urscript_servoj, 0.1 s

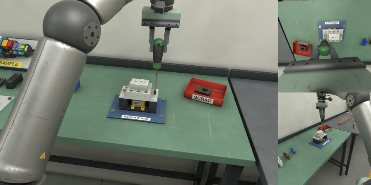R joints 23 32 -1 53 0 96 -27, 574 -234 239, -1 0 -100, -6 100 0, 31. Torso joints 416. Camera -161 -262 535, 84 9 -54, 14 -99 4
servoj([0.3967, 0.5512, -0.0242, 0.9234, 0.0038, 1.6765, -0.4776])
rq_move(183)
set_torso([0.416])

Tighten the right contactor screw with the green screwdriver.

servoj([0.3485, 0.5511, -0.1170, 0.9345, 0.0613, 1.6595, 0.0197])
rq_move(203)
